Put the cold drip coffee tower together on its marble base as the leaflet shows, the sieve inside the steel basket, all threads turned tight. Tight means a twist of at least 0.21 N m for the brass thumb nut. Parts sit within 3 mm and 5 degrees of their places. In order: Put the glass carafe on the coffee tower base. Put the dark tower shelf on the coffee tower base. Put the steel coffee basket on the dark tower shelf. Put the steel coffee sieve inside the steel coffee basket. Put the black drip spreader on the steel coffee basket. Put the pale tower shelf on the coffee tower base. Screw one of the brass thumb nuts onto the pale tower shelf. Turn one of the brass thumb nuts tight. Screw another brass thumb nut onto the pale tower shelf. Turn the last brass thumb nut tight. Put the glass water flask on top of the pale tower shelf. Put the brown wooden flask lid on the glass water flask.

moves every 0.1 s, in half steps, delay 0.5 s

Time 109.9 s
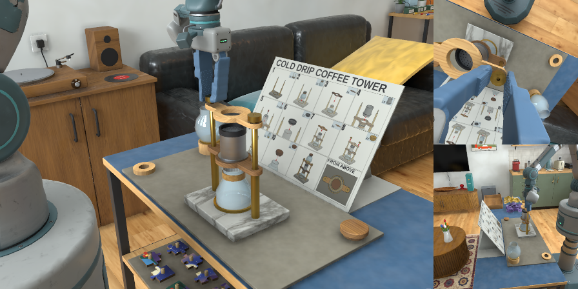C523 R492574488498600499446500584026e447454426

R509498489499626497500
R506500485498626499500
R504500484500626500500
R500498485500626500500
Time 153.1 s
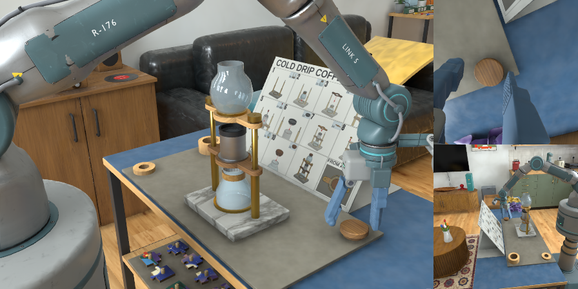C523 R572631444501600500600499493071e505502419

R497498501500500500477
hold
hold
hold
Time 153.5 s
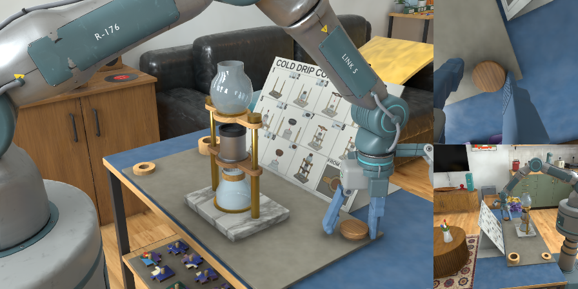C523 R571634444501600500600499493071e506503420

hold
hold
hold
hold
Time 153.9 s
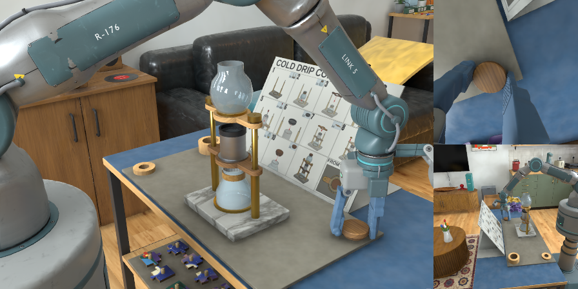C523 R571634444501600500600499493054e506503420

R497484501
R497468501
R496448505
R491436507
R486418514
R480406518
R476394521
R472392521
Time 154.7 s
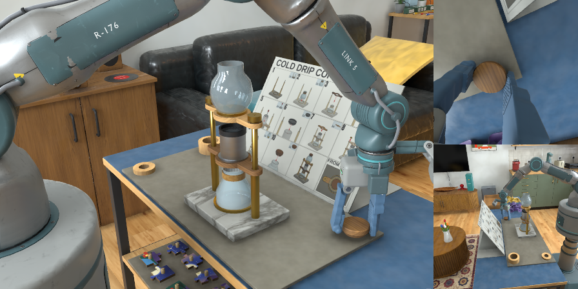C523 R571630444501600500600499493054e504500419

R469390524
R463394526
R461394527
R457396526
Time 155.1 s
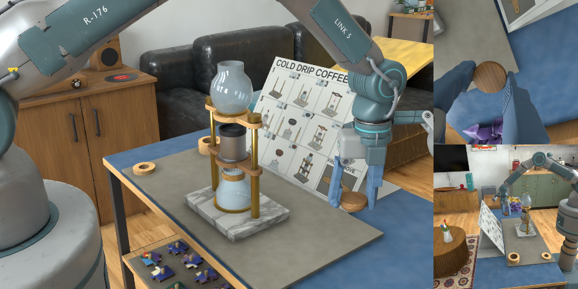C523 R568613447501600500600499493054e497487419

R452396528
R450398527
R443402528
R438406529
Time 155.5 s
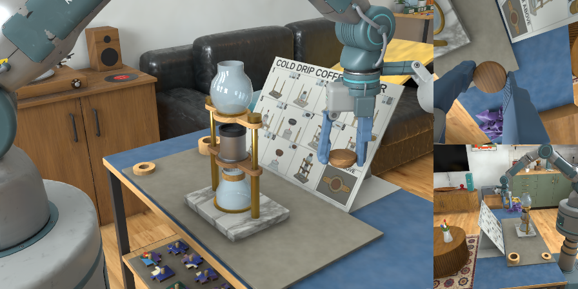C523 R562592452501600500600499493054e486475418

R432412528
R426416528
R419424529
R412434529
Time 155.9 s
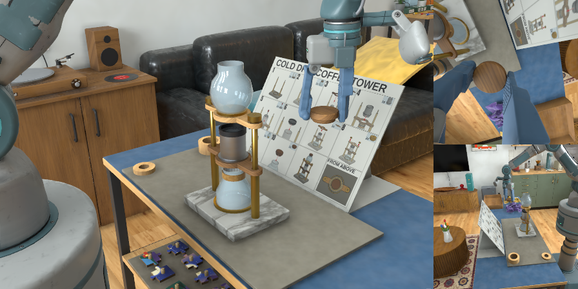C523 R553571458501600500600499493054e474464417

R407450527
R408466523
R419484519
R434502514
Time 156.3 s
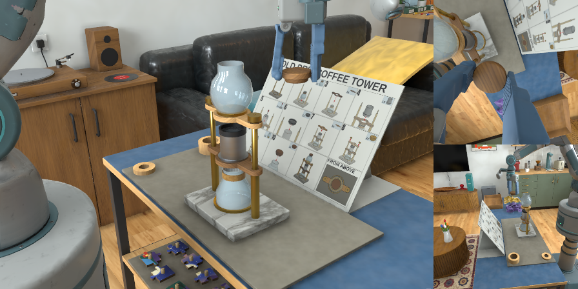C523 R539554463502600500600498493054e460455415

R454514507
R471518503
R485512500
hold
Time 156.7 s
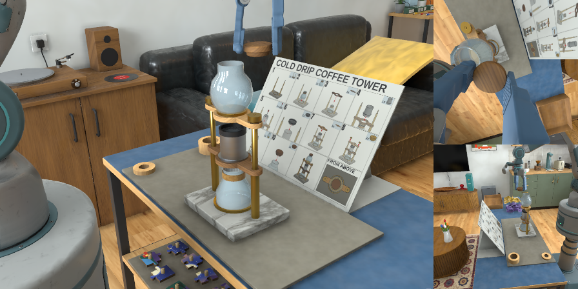C523 R520545468502600500600498493054e448449412

hold
hold
hold
hold
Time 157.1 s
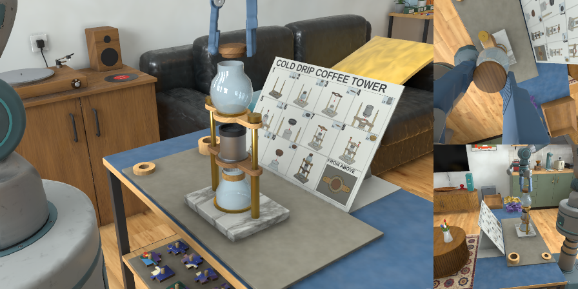C523 R512547470501600500600499493054e445449411

R500498496
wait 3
R498502499499500502500
R496508498
R498510499501500503500
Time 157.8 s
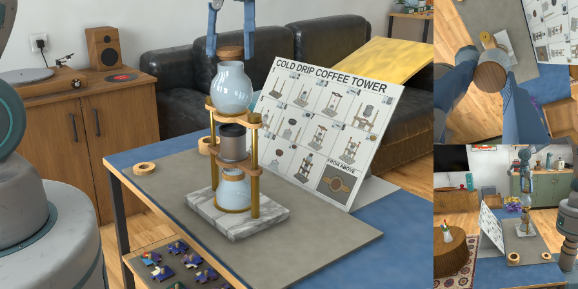C523 R512548470501600500600499493054e445448411

R498508499
R498506499
R496508498
R497508497
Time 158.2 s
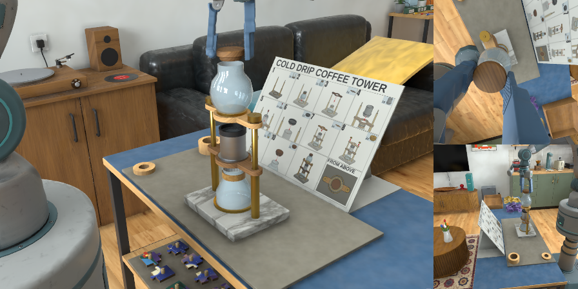C523 R512548470500600500600500493054e445449411

R499506497
R499504497
R498502499
R499502497
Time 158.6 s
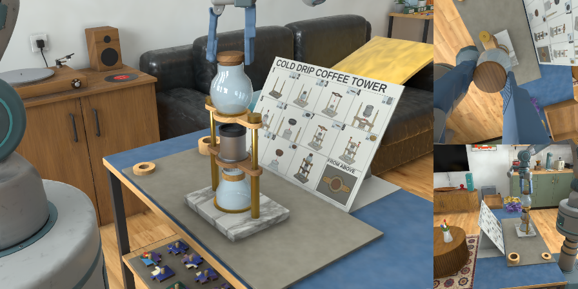C523 R511551470499600500600501493054e446449412

hold
hold
R499500497500500500511
hold
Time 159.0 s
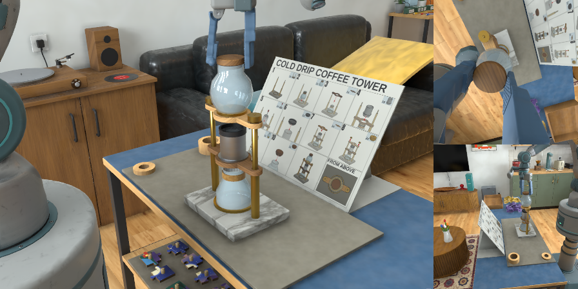C523 R511552470499600500600501493054e446449412

hold
hold
R498490499
R501480498
R501462498
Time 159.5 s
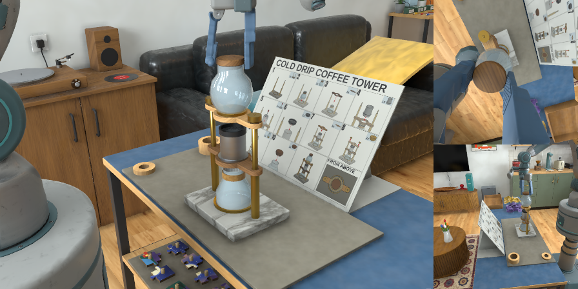C523 R511553470499600500600501493063e447449412

R496444494
R479434483
R455438462
R437448448
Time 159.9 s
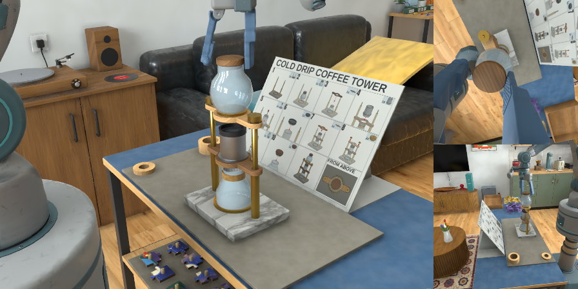C523 R511552470499600500600501493065e446449412

R432462444
R442476450
R455486462
R469492474
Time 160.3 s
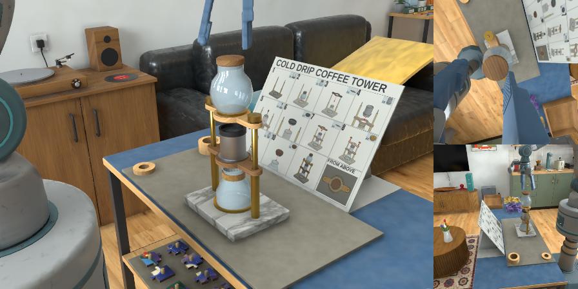C523 R508540467499600500600501493065e440446407

R484496487
hold
hold
hold
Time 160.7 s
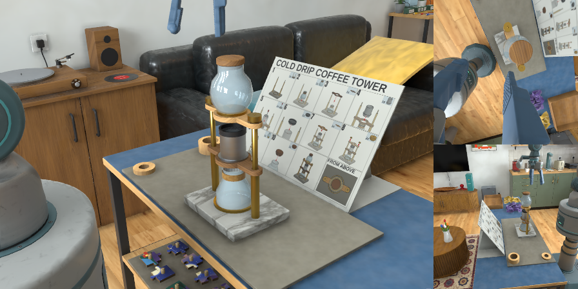C523 R496534457500600501600500493065e428443396

hold
hold
hold
hold
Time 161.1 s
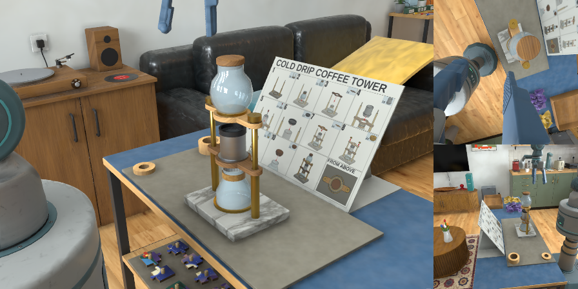C523 R494534455499600500600501494065e426443395

hold
hold
hold
hold
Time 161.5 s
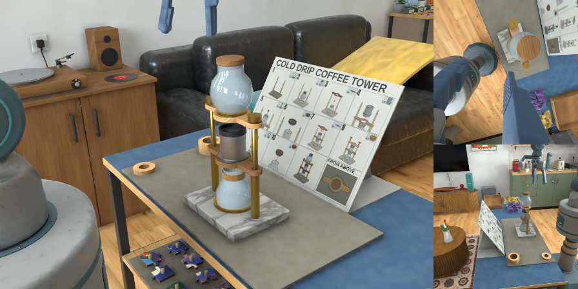C523 R494534455499600500600501494065e426443395

hold
hold
hold
hold
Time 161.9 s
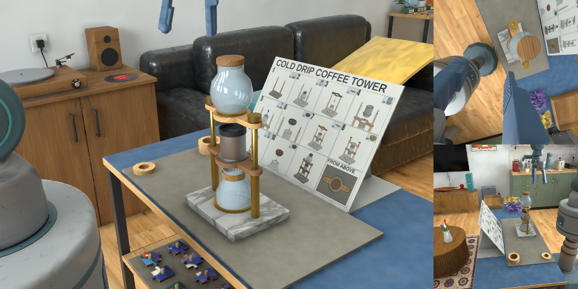C523 R494534455499600500600501494065e426443395

done
